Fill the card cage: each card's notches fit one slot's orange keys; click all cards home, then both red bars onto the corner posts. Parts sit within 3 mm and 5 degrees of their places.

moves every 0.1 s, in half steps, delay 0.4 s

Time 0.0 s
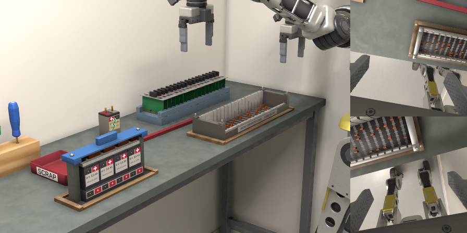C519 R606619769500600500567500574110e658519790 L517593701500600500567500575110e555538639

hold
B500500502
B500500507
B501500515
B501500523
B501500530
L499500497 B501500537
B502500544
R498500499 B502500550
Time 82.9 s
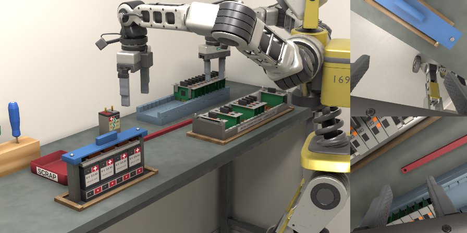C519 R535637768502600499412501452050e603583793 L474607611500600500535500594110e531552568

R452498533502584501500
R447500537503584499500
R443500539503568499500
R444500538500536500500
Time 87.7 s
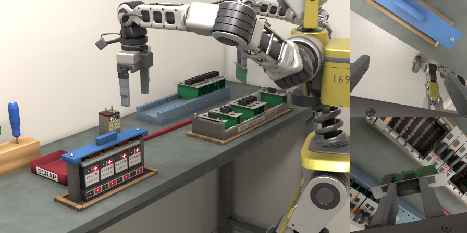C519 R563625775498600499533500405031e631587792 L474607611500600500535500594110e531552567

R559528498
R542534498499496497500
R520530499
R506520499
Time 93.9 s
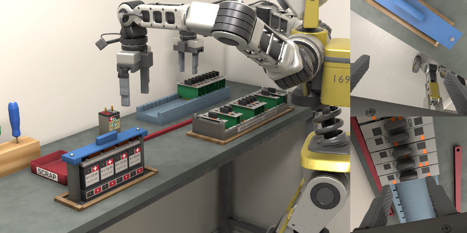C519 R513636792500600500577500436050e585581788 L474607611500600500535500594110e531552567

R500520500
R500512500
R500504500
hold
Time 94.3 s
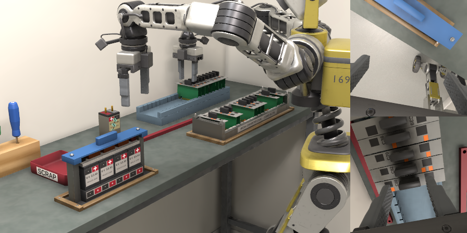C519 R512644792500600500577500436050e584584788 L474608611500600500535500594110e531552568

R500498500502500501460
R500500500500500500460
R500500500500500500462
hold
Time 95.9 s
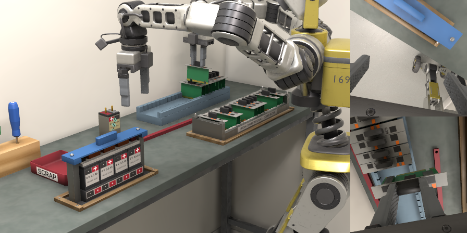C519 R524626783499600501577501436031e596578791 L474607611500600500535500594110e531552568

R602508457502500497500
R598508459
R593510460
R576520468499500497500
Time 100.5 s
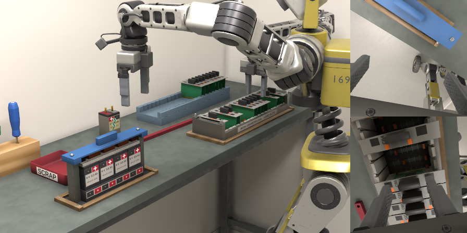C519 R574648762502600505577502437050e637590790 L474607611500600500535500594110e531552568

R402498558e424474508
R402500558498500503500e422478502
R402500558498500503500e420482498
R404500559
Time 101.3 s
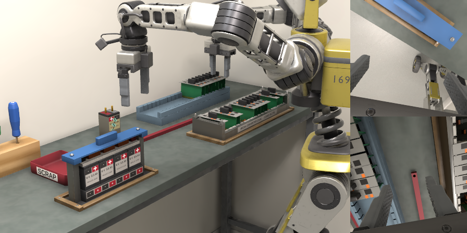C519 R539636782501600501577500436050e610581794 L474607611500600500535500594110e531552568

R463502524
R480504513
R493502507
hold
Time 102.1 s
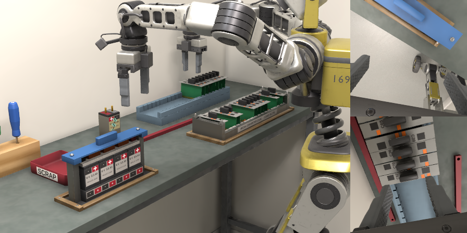C519 R516636796500600500577500436050e588580789 L474607611500600500535500594110e531552568

R499540497
R499544497
R500538500
R500526500
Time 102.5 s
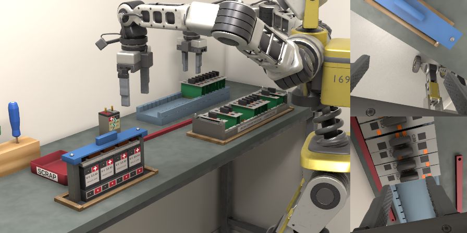C519 R516638796500600500577500436050e588581789 L474607611500600500535500594110e531552568

R500514500
hold
hold
R500500500500500500460
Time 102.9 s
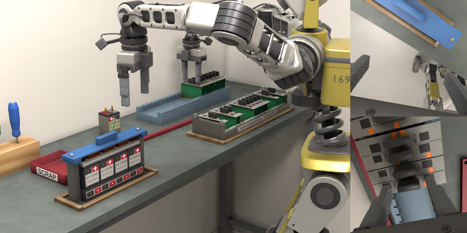C519 R516646796500600500577500436050e588584789 L474607611500600500535500594110e531552568

R500500500500500500460
R500500500500500500460
R500500500500500500490
R500496500500500500490
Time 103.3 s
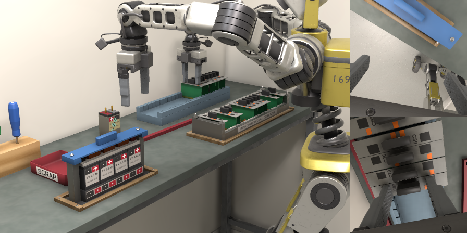C519 R516647796500600500577500436050e587585789 L474607611500600500535500594110e531552568

R501470498500500500490
R505442496
R521420483e524462504
R538414467e541462507
R555426448
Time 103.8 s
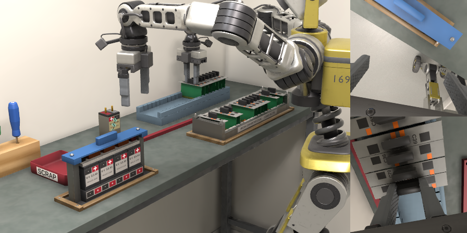C519 R516647796500600500577500436031e587585789 L474607611500600500535500594110e531552568

R565448430
R563474414501500498500
R558492404502500497500
R552502398501500496500
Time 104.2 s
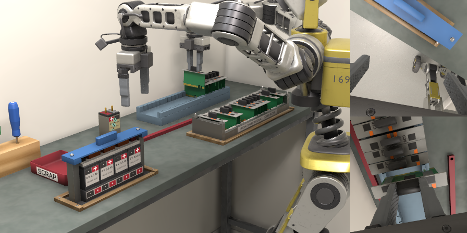C519 R520632792500600501577501436031e592578790 L474608611500600500535500594110e531552568

R550504397501500496500
R550506397502500497500
R550508397502500497500e484486495
R547508399e477482492
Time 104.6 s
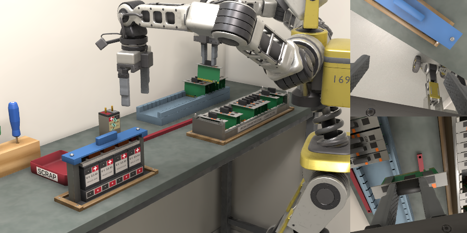C519 R533625775500600502577501437031e602577792 L474607611500600500535500594110e531552568

R545510405499500497500e470482490
R537520421
R528528442
R515530467
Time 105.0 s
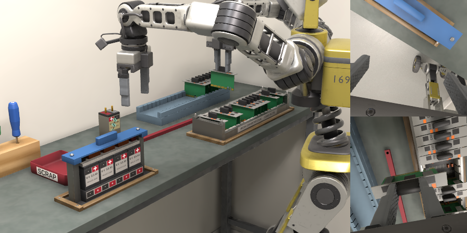C519 R544626754502600504577501437031e602575792 L474607611500600500535500594110e531552568

R507524485
R502514494
hold
R500500500
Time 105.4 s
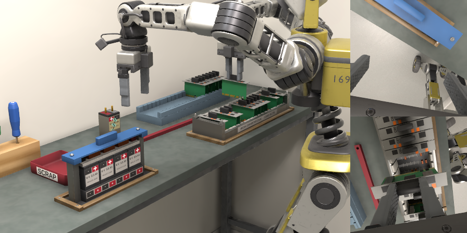C519 R552630737503600505577500437031e596573790 L474608611500600500535500594110e531552568

hold
R499502502
R499516502502500501500
R499532502
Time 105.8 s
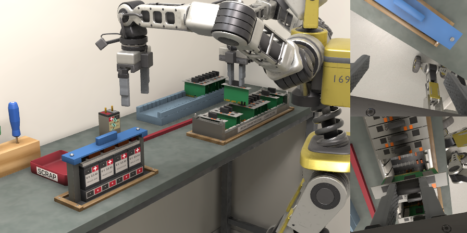C519 R553633735504600504577500437031e595574790 L474607611500600500535500594110e531552568

R498534499
R500530500
R499530502
R496532502502500501500
R496534502
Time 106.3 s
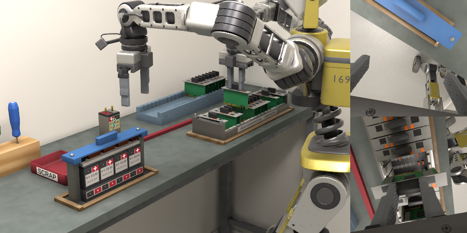C519 R552637736503600505577501437031e594576790 L474607611500600500535500594110e531552568

R497536501
R499536502
R500536500e496510502
R500532500e494508498
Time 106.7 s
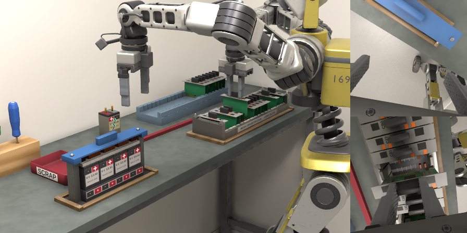C519 R552644736503600505577501437031e593579790 L474607611500600500535500594110e531552568

R500528500500500500500e494510498
R500526500e496512499
R500530500e496514499
R500532500e496516499
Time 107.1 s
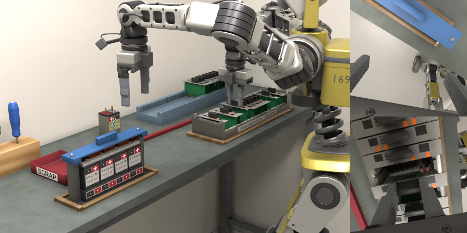C519 R552652736503600505577501437031e591582790 L474607611500600500535500594110e531552568

R500530500e496512499
R500520500
R500510500
R500502500
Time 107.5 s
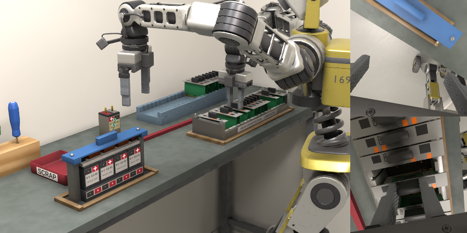C519 R552653736503600506577501437031e591583790 L474607611500600500535500594110e531552568

R500496500
R500494500
hold
hold
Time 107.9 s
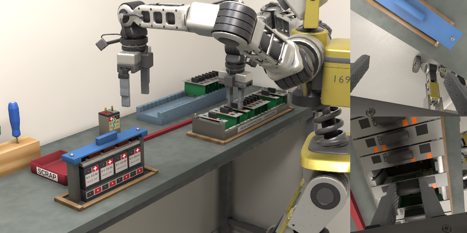C519 R552653736503600506577501437031e591583790 L474608611500600500535500594110e531552567

R500494500498500499519
hold
hold
hold
R500496500
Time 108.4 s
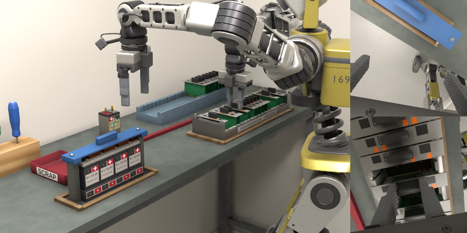C519 R552653736503600506577501437031e591583790 L474607611500600500535500594110e531552568

R500472500
R497444505
R487430527
R474434555499500502500
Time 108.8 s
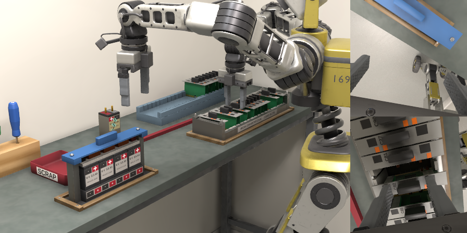C519 R552652736503600505577501437050e591582790 L474607611500600500535500594110e531552568

R462458578
R456482590497500501500
R453496594497500501500e527502506
R452500595499500502500
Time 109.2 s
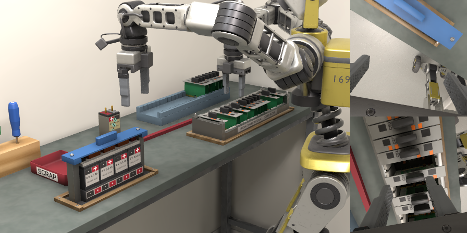C519 R550641740503600505577501437050e594579791 L474608611500600500535500594110e531552568

R452500595499500502500
R452500595498500503500
R452498595
R453498594499500502500
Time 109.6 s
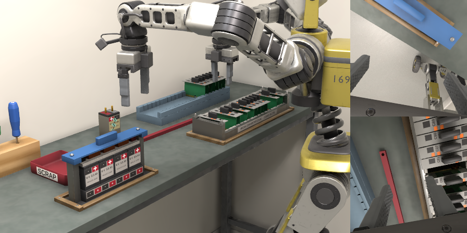C519 R541637759502600502577500437050e602579793 L474608611500600500535500594110e531552568

R454500589499500502500
R457500584
R463498571
R470500557
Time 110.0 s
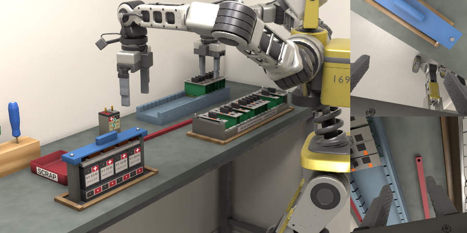C519 R531636779501600501577500436050e602580793 L474607611500600500535500594110e531552567

R479500539
R486500525
R492500512
hold
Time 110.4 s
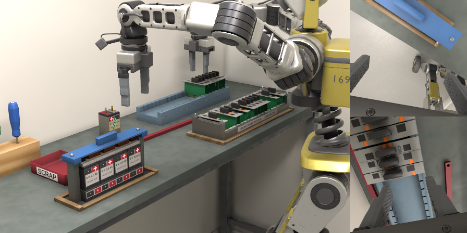C519 R523636796500600499577499436050e595580791 L474607611500600500535500594110e531552568

hold
hold
R498518499
R498536499
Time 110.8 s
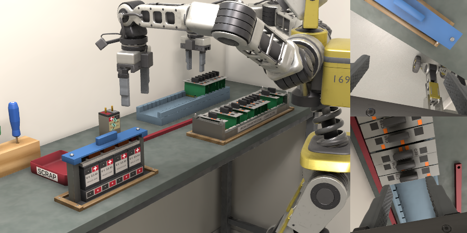C519 R520636801500600500577500436050e591581790 L474607611500600500535500594110e531552568

R498544499
R499542497e500508500
R499532497
R498520499
R499510502
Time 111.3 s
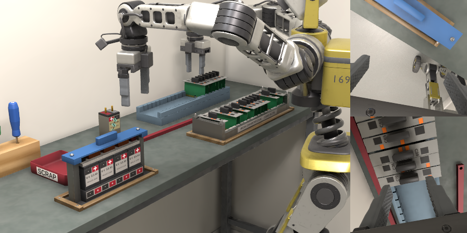C519 R520640800500600500577500436050e591582790 L474607611500600500535500594110e531552568

hold
hold
R501500498500500500460
R500500500500500500460
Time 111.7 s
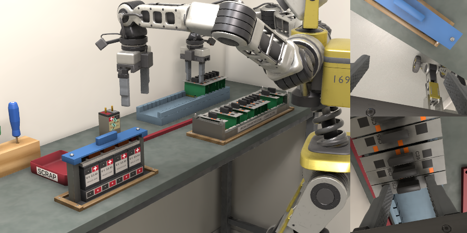C519 R520647800500600500577500436050e590584790 L474608611500600500535500594110e531552568

R500500500500500500460
hold
hold
R502500501500500500468
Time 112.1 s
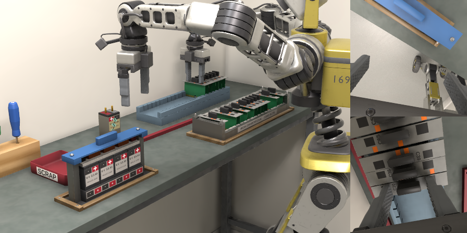C519 R520647800500600500577500436050e590584790 L474607611500600500535500594110e531552568

R502496501
R502472501
R505444496
R518422483
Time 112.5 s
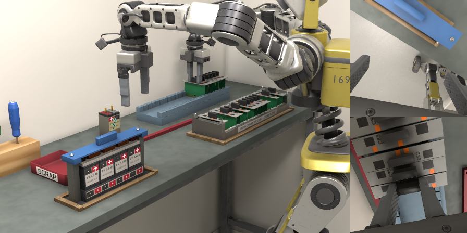C519 R520647800500600500577500436031e590584790 L474607611500600500535500594110e531552568

R534414470
R547426450
R551446428
R538470408
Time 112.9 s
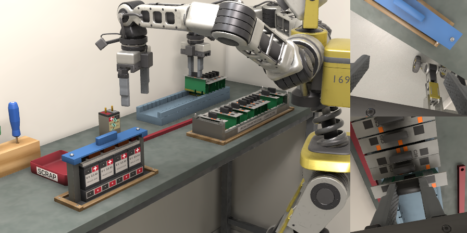C519 R520639799500600500577500436031e591582790 L474607611500600500535500594110e531552568

R522488397e506486499
R510500389499500497500
R505504389502500497500
R505506389
